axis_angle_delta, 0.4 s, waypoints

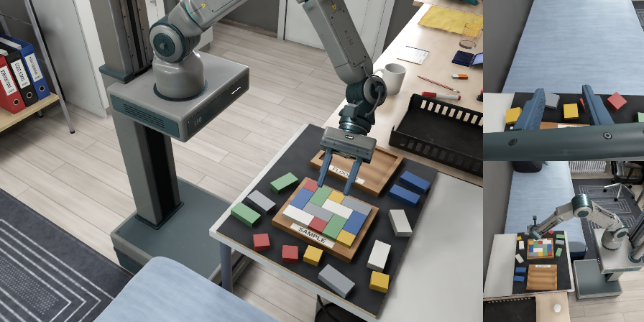R 625 -165 225, 10 -80 -59, -99 -12 0, 47. Base. Camera 797 -791 852, -41 62 -67, 84 55 0

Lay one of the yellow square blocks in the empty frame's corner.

position: -0.4 -3.2 -15.0; rotation: 0.95 -0.19 -0.23 0.5
base: 0.0 0.0 0.0
